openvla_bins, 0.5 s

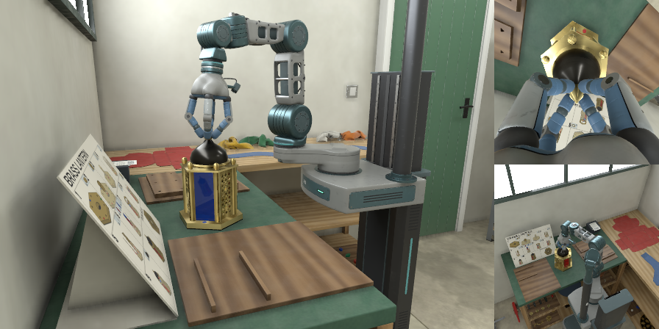R -107 -86 963, -8 99 12, 4 13 -99, 16, tips 0 -18 155, 17 0 155, 0 17 155, -18 0 155. Base. Camera 394, -1 -97 -24

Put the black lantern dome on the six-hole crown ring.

128 133 129 128 128 128 2 128 128 128 128 128 128 128 128 128 128 128 128 128 128 128
